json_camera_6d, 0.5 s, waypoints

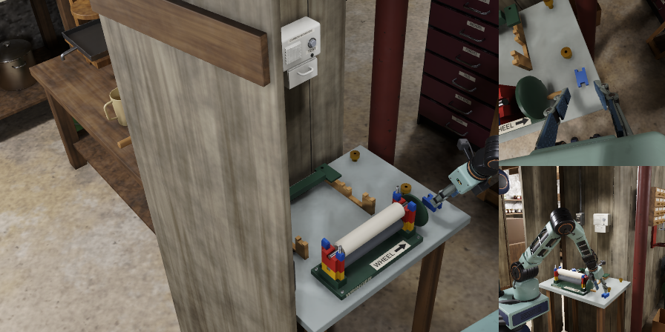R 551 84 1788, -18 41 89, 85 -40 35, 58. Base. Camera 2114, -8 -75 -65
{"arm": {"position": [0.551, 0.084, 1.788], "rotation": [-0.500, -0.820, 0.278, 0.847, -0.397, 0.354], "gripper": 0.058}, "base": [0.000, 0.000, 0.000]}

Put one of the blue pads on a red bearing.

{"arm": {"position": [0.541, 0.102, 1.835], "rotation": [-0.489, -0.825, 0.283, 0.855, -0.388, 0.345], "gripper": 0.044}, "base": [0.000, 0.000, 0.000]}
